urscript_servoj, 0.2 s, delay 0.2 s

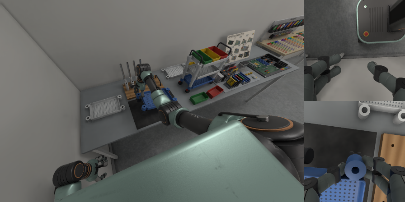R joints 40 -8 61 8 -100 -4, 612 -115 130, 0 23 -97, 98 18 4, 22, tips 0 -20 144, 12 20 146, -12 18 145. L joints -35 8 134 16 -95 1, 236 219 63, 4 -16 -99, -99 10 -5, 46, tips 0 32 146, 12 -31 147, -12 -31 147. Torso joints 756. Base. Head -22 55. Camera 120 -25 755, 53 -22 -82, -37 -93 0
servoj([0.6922, -0.1351, 1.0685, 0.1329, -1.7451, -0.0766]) # right
rq_move(210) # right
set_thumb([0.000, -0.020, 0.144]) # right
set_index([0.012, 0.020, 0.146]) # right
set_middle([-0.012, 0.018, 0.145]) # right
servoj([-0.6169, 0.1450, 2.3434, 0.2732, -1.6658, 0.0130]) # left
rq_move(163) # left
set_thumb([0.000, 0.032, 0.146]) # left
set_index([0.012, -0.031, 0.147]) # left
set_middle([-0.012, -0.031, 0.147]) # left
set_torso([0.756])
set_base([0.000, 0.000, 0.0000])
set_head([-0.3841, 0.9600])

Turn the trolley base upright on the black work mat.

servoj([0.8171, -0.1966, 0.7048, -0.0359, -1.5749, -0.0246]) # right
rq_move(241) # right
set_thumb([0.000, 0.013, 0.126]) # right
set_index([0.012, -0.008, 0.132]) # right
set_middle([-0.012, -0.006, 0.135]) # right
servoj([-0.6179, 0.1447, 2.3439, 0.2734, -1.6651, 0.0127]) # left
set_index([0.012, -0.032, 0.146]) # left
set_head([-0.3831, 0.9600])
